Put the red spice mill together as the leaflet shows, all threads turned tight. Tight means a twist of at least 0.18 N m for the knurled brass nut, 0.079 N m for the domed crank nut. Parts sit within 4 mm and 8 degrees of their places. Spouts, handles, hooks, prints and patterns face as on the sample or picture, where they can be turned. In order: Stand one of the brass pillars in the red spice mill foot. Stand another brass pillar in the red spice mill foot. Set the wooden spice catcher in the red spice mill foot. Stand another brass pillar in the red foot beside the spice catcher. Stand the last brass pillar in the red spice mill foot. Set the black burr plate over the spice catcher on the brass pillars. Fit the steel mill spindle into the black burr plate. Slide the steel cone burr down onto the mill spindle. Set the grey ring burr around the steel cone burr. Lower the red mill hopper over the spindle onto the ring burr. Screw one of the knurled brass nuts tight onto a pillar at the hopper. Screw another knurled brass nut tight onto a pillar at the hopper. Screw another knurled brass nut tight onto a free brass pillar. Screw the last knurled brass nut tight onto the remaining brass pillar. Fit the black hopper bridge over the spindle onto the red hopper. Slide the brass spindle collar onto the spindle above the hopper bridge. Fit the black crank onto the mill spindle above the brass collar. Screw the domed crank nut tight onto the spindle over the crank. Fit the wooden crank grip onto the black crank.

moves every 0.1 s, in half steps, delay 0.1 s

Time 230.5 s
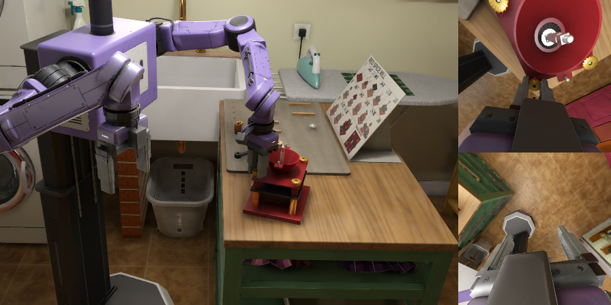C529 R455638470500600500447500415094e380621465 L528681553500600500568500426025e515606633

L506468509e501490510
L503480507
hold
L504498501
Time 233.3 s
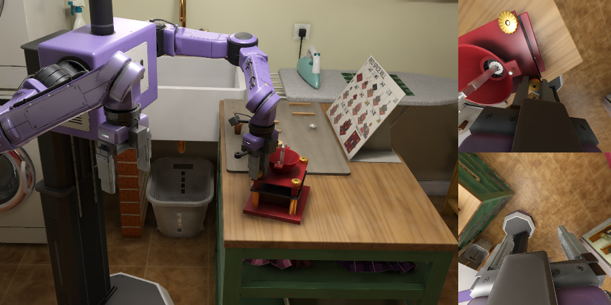C529 R455638470500600500447500415094e380621464 L529683554500600500424500435025e517619636

hold
hold
L501502498500500500510
hold
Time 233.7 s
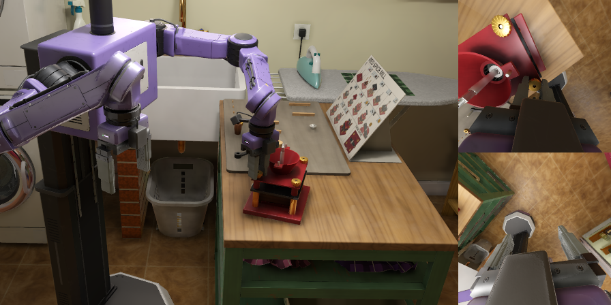C529 R455638470500600500447500415094e380621465 L529683554500600500421500439025e517619636

L497502508
L492500523
L486498524
L482498509499500502494
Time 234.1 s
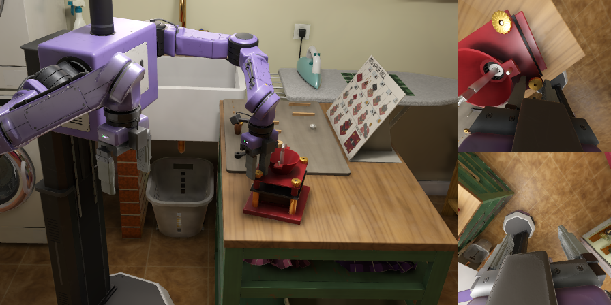C529 R455639470500600500447500415094e380621465 L528683556500600500421500439035e517619638

L495500482
L522500452e491508453
L536500450e489514444
L534500470
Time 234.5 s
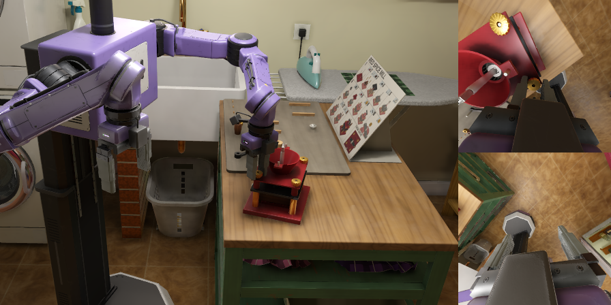C529 R455638471500600500447500415094e380621464 L529683552500600500421500438030e517619636

L508500510
L479500549
L464500558
L463502533
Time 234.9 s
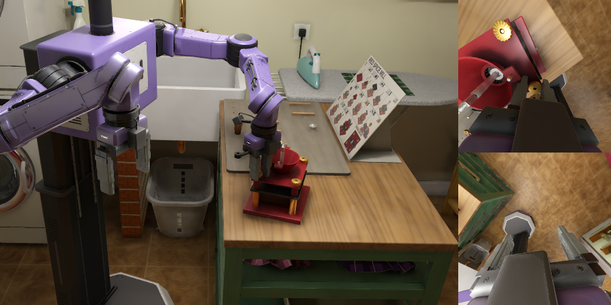C529 R455639470500600500447500415094e380621465 L529683555500600500421499439030e517620636

L488500492500500500497e498504492
L523500451e491512446
L542500441e488512439
L535500463
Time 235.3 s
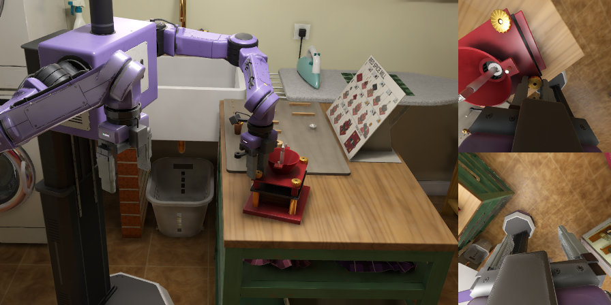C529 R455638471500600500447500415094e380621464 L529683553500600500421500438027e517620637

L510500507
L479498549
L462500556e510492560
L464500536e505496535
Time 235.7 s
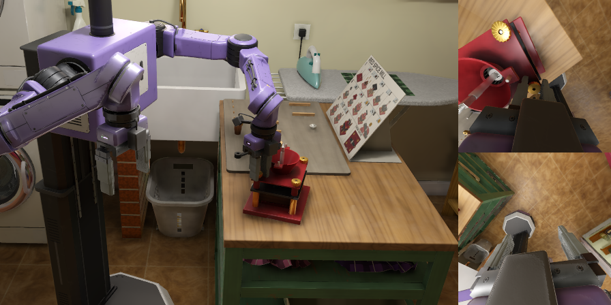C529 R455639470500600500447500415094e380621464 L529683554500600500421500439027e517620636

L491500496e499502487
L523500451e491508446
L542502441
L535500463
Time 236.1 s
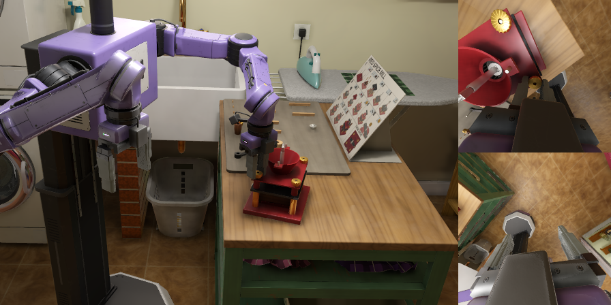C529 R455638471500600500447500415094e380621464 L529683553500600500421500438027e517620637

L507500507
L478500550
L462500561500500500500e511494563
L463500538e505498535
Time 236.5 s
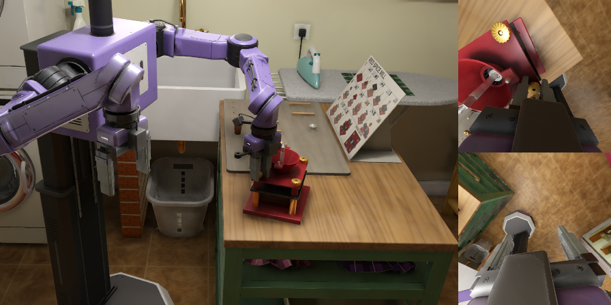C529 R455639469500600500447500415094e380621465 L529684554500600500421500439027e517620636

L491500496e498504492
L525500449e490506443
L542502441e488508439
L536502464
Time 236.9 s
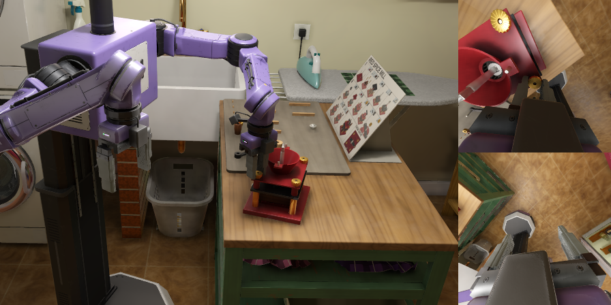C529 R455638471500600500447500415094e380621464 L529683553500600500421500439027e517620637

L507500507
L477498549
L462498561500500500503e511496563
L462498539e506498538
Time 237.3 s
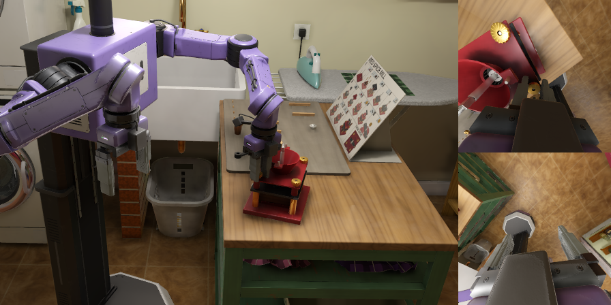C529 R455639469500600500447500415094e380621465 L529684554500600500421500439027e517620635

L490498493
L523502448
L543502440
L536502464
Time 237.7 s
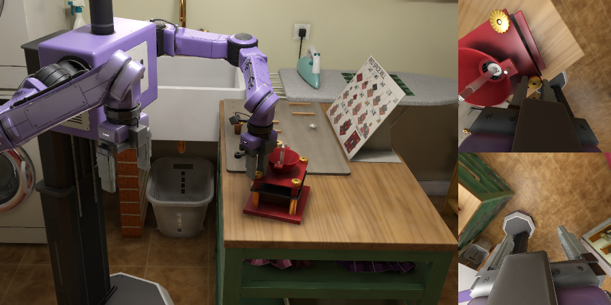C529 R455638471500600500447500415094e380621464 L529683553500600501421500439030e517620636

L509502511e503504514
L479500553498500499500e511502558
L464500560
L468498529
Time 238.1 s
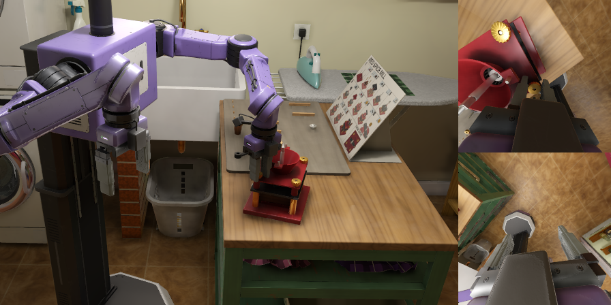C529 R455639470500600500447500415094e380621465 L529684554500600500421500439030e517620635

L489500498
L508500477
L518502476
hold
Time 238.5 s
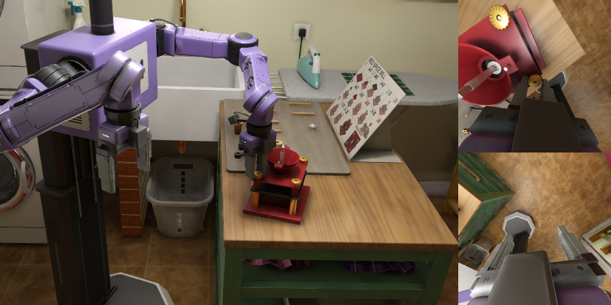C529 R455638470500600500447500415094e380621465 L528684555500600500421500439029e517619638

hold
hold
L501498503
hold
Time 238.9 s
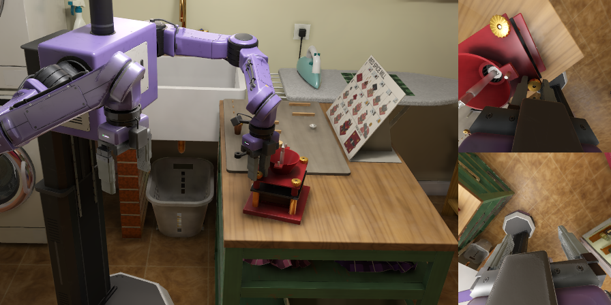C529 R455638470500600500447500415094e380621465 L529684554500600500421500439029e517619636

L498500506
L493500522
L486500524e504504527
L481498511
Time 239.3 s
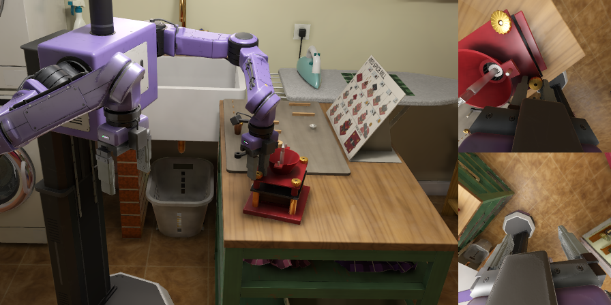C529 R455639470500600500447500415094e380621465 L528684556500600500421500439029e517619638

L496500485
L521500454
L536502450
L533500469
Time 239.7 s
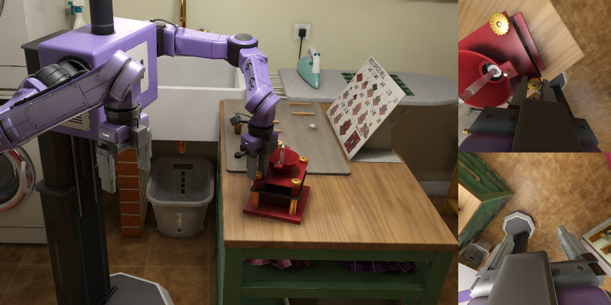C529 R455638471500600500447500415094e380621464 L529684553500600500421500439029e517620636

L509500508e502506511
L479500549e511502556
L464500558e511496565
L462500535e506496538
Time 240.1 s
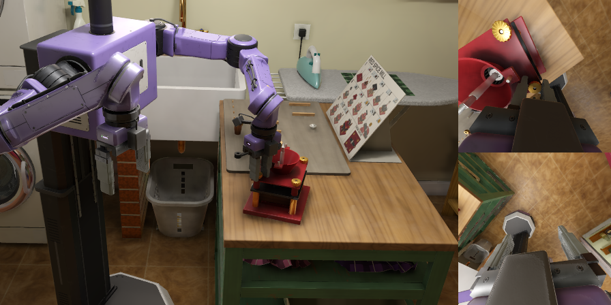C529 R455639470500600500447500415094e380621465 L529684554500600500421500439029e516620636

L490500493500500500497
L522500450
L542502441
L536502464
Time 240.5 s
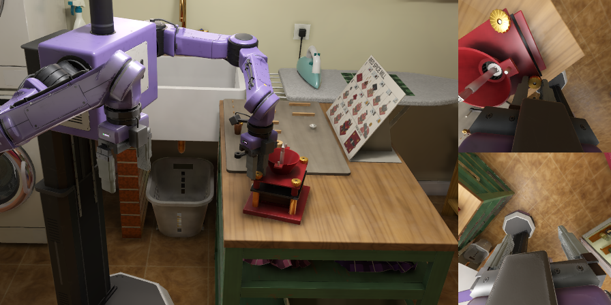C529 R455638471500600500447500415094e380621464 L529684553500600500421500439027e517620637

L508500506e502504511
L478500548e511500556
L462500556e511498563
L464500536
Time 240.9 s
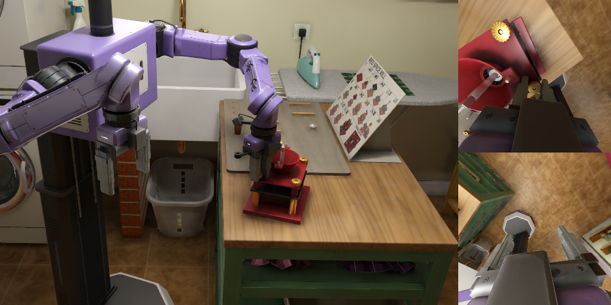C529 R455639470500600500447500415094e380621464 L529684554500600500421500439027e517620636

L488500497
L522500452
L541500443
L537502462
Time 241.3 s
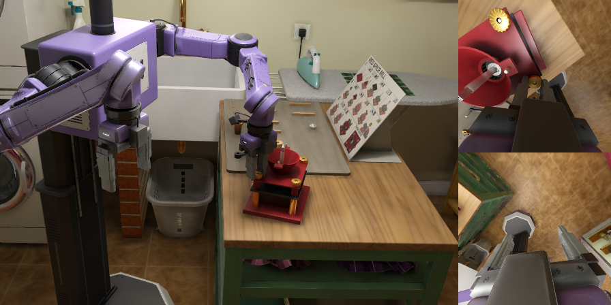C529 R455638471500600500447500415094e380621464 L529684553500600500421500439027e517620637

L511502505e502508508
L478500548e511500556
L462500561e511498565
L462498539
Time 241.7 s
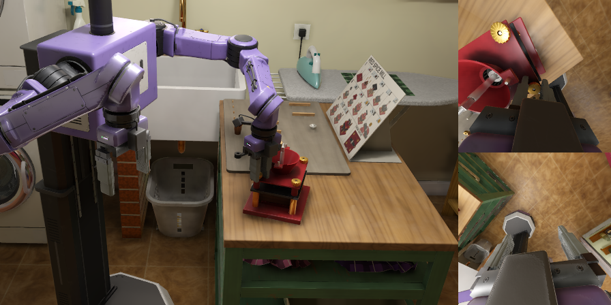C529 R455639469500600500447500415094e380621465 L529684554500600500421500439027e517620636

L488500497
L523500451
L543500440
L540502459e491510463
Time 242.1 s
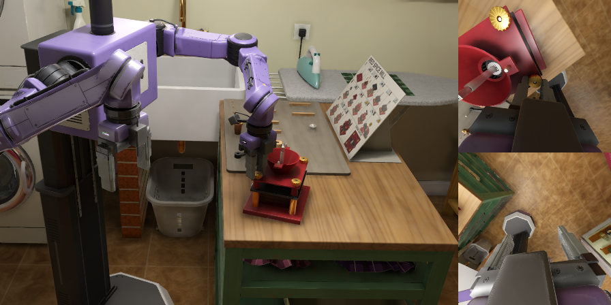C529 R455638471500600500447500415094e381621464 L529684554500600500421500439027e517620637

L512502503e502508511
L478500550e511502556
L464500558500500500503
L467498531
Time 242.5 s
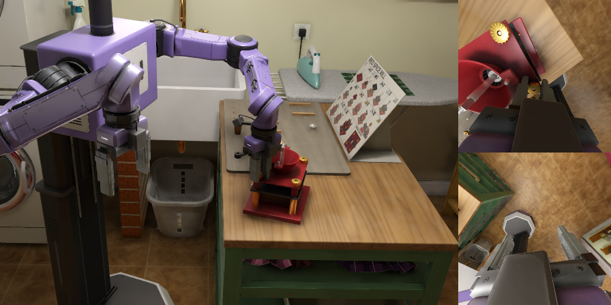C529 R455639469500600500447500415094e380621465 L529684554500600500421500439028e517621636

L488500499
L510500478
L520502477
hold
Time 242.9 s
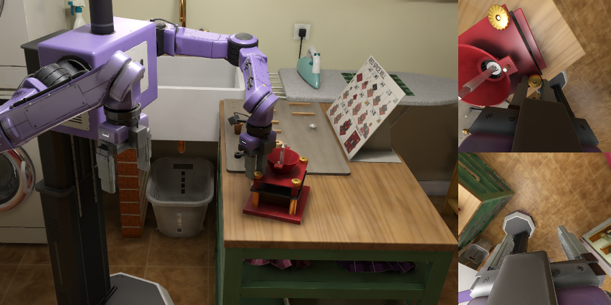C529 R455638470500600500447500415094e380621465 L528684555500600500421500439029e517620638

hold
hold
L499498502
hold
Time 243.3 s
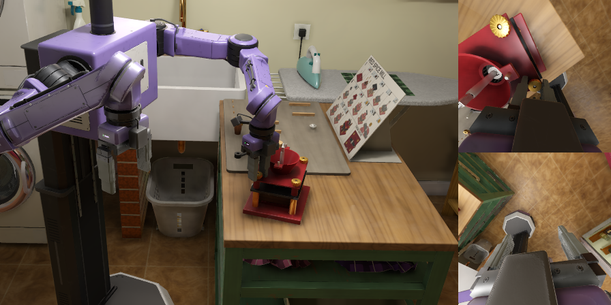C529 R455638471500600500447500415094e380621465 L529684554500600500421500439029e517620636

L499500497500518500494
L500500500500550500500e499520504
L500500500500584500494
L500500500500610500500e498530503
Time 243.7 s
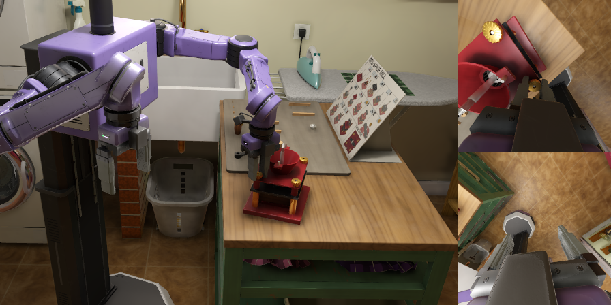C529 R455638470500600500447500415094e380621465 L529684554500600500411500455025e517621636

L500500500500624500494
L500500500500632500500e497530505
L501500503500636500500e496534502
L501500503500636500494
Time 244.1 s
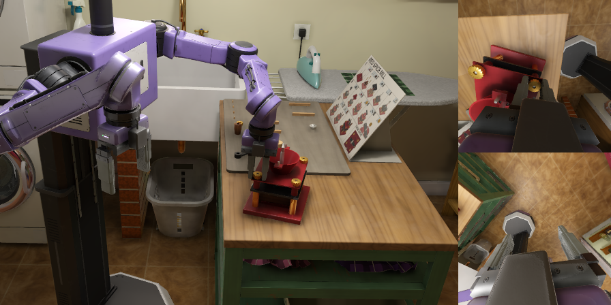C529 R455638470500600500447500415094e380621464 L529684553500600500404500529027e516626636

L502500501500634500500e494532501
L500500500500634500500
L500500500500612500500e494528498
L500500500500576500500
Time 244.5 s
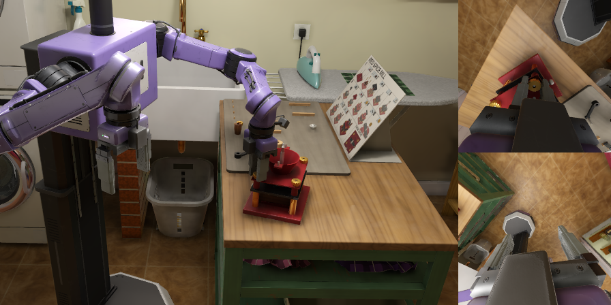C529 R455638470500600500447500415094e380621464 L529684554500600500458500591027e515631636

L500500500500540500500
L500500500500516500504
hold
L500500500500500500504
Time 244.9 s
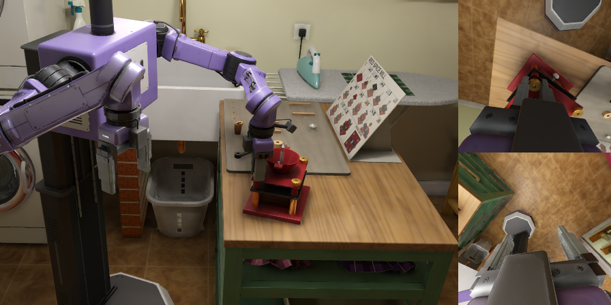C529 R455638470500600500447500415094e380621464 L529684554500600500482500598025e515633636

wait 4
L500500500500522500500
L500500500500542500500
L500500500500546500500e497514498
L500500500500538500500
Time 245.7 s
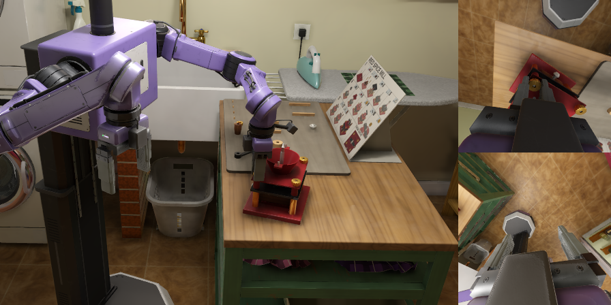C529 R455638470500600500447500415094e380621464 L529684554500600500492500600025e515634636

hold
L500500500500512500500
hold
hold
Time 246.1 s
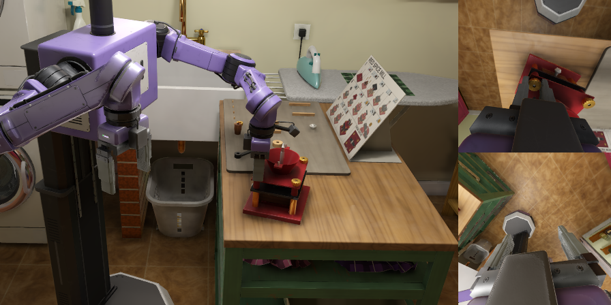C529 R455638470500600500447500415094e380621464 L529684554500600500508500600026e514635636

hold
L498500499500502500510
L498500499500502500505
hold
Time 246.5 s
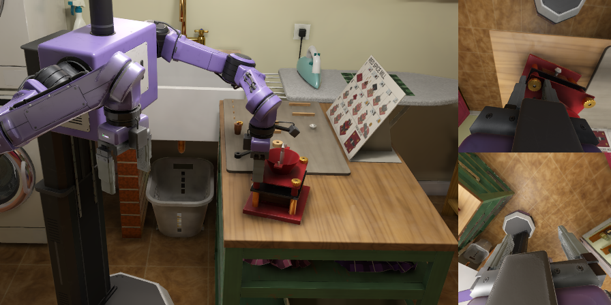C529 R455638470500600500447500415094e380621464 L529684554500600500508500600032e514635636

hold
L501492503
L501476503
L502452501
L500424500e508458496
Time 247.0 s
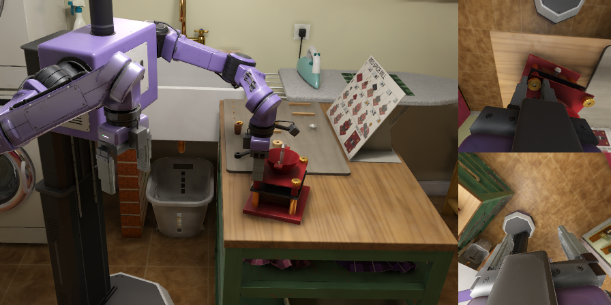C529 R455638470500600500447500415094e380621464 L529683554500600500509500600031e515634636

L501422520500496500500
L506440555500486500500
L513470595499476502500e511480594
L518492628499466502500e504494623
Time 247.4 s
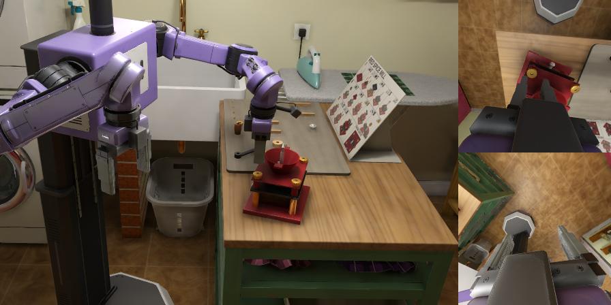C529 R455639470500600500447500415094e380621465 L529670557501600500506500600031e517627640

L518506645501462503500e492502637
L517512651502460501500e480500641
L517512651502460501500e468498637
L518512649502460501500e457496632
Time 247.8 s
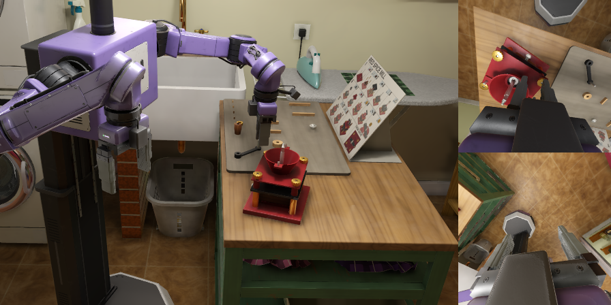C529 R455638470500600500447500415094e380621465 L533669582500600499484501599031e516626663

L518512649502460501500e445494629
L518512652502462501500e435488622
L518512652502462501500e426488614
L518512652502460501500e419488602
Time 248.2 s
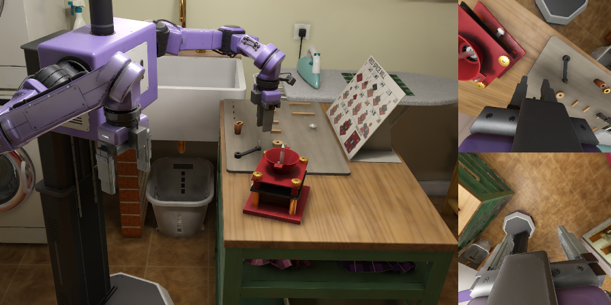C529 R455638470500600500447500415094e380621465 L536671609500600499460501592031e507625687

L518512649502460501500
L518512652502460501500
L518512649502460501500
L519512650502462501500
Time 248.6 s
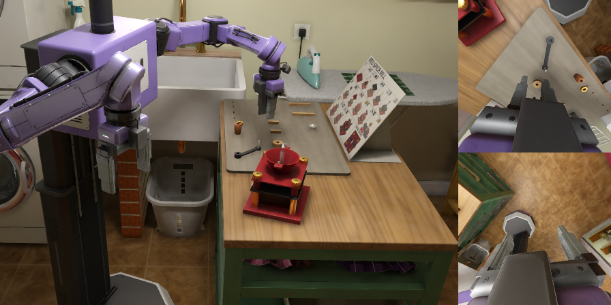C529 R455638470500600500447500415094e380621465 L539673636500600499438501579031e491622705

L518512649500462500500
L518510649501462498500
L518510649501460498500
L519508648502460501500
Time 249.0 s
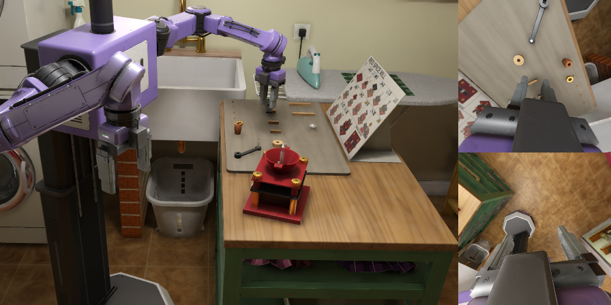C529 R455638470500600500447500415094e380621465 L543676664500600499421501561031e476616715

L519510648502462501500
L519510648502462501500
L519512648501462498500
L517510647501460498500
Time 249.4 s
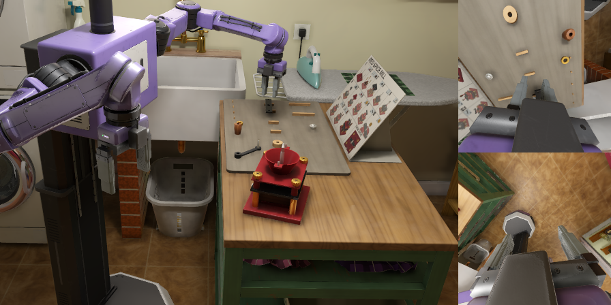C529 R455638470500600500447500415094e380621465 L546677691500600500408500540031e467614718

L517512644501462498500
L517514637502464501500
L516526617502470501500
L514542587501478498500
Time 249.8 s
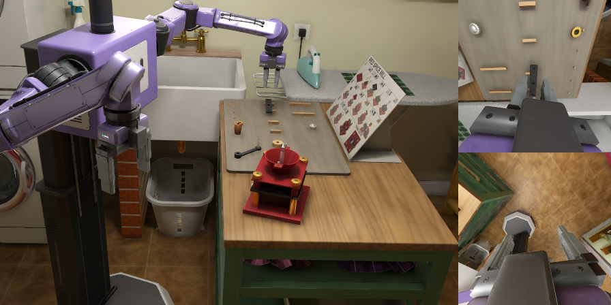C529 R455638470500600500447500415094e380621465 L549680718500600499401500516031e466614719

L509560554501486498500
L505574525
L500576507
L501570498
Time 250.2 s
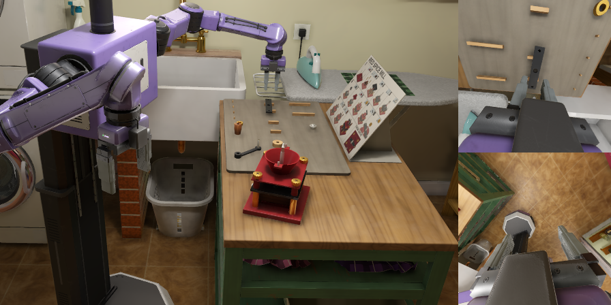C529 R455638470500600500447500415094e380621465 L551689731500600499400500505031e470616718

L501550498
L501530498
hold
hold
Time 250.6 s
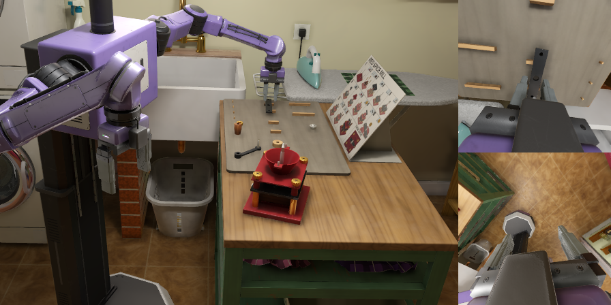C529 R455638470500600500447500415094e380621465 L551700731500600500400500505031e473618716

hold
hold
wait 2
L497512501500498500509
L493524500
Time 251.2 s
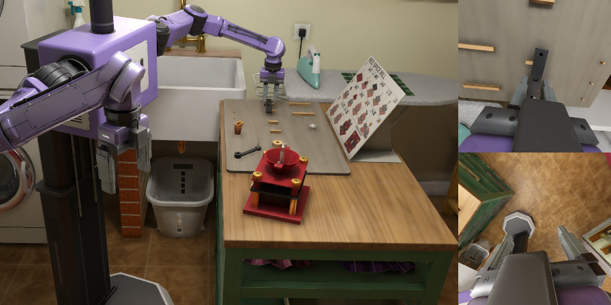C529 R455638470500600500447500415094e380621465 L551700731500600500400500505031e473618716

L494534498
L498532499
L500522500
hold
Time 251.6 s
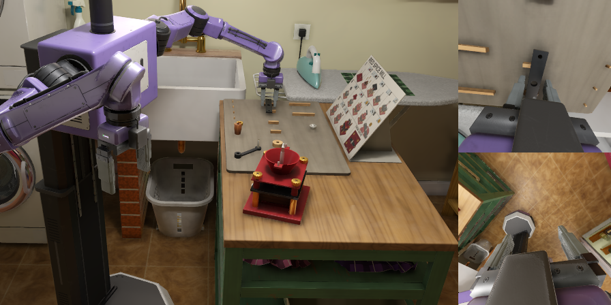C529 R455638470500600500447500415094e380621465 L550706731500600500400500504040e474619716

hold
hold
hold
hold
L500500500500500500461
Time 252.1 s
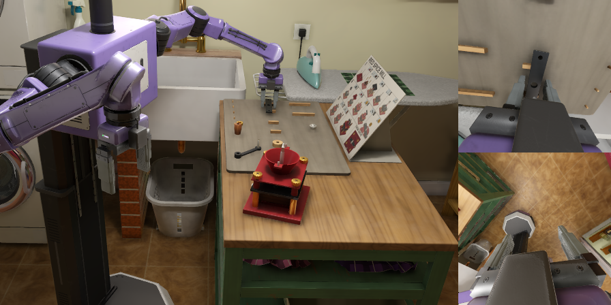C529 R455638470500600500447500415094e380621465 L550706731500600500400500504040e474619716

hold
hold
hold
L500492500
L500476500
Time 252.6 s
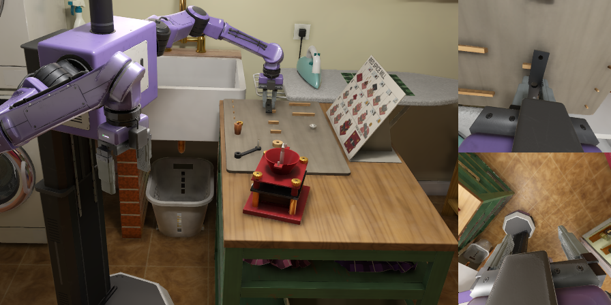C529 R455638470500600500447500415094e380621465 L550706731500600500400500504026e474619716

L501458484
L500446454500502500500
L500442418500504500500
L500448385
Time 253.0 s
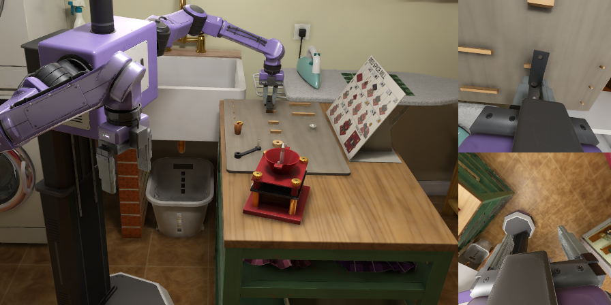C529 R455638471500600500447500415094e380621465 L550701728500600500400500504026e472617717

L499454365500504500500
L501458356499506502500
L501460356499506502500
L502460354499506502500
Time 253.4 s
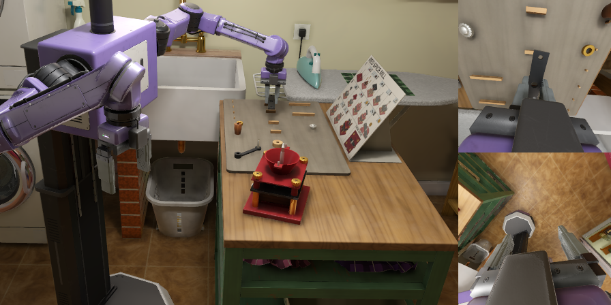C529 R455638470500600500447500415094e380621465 L550692705501600500400501507026e470616718

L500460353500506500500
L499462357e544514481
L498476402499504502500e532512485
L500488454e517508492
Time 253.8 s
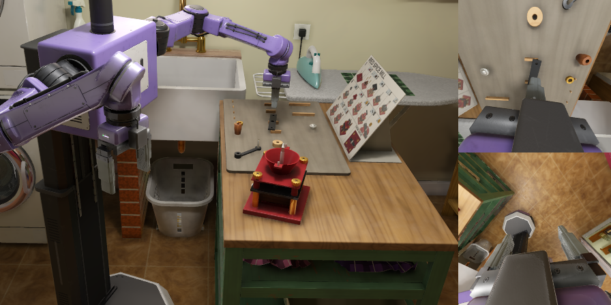C529 R455638470500600500447500415094e380621465 L550684679501600501401500511000e476618715

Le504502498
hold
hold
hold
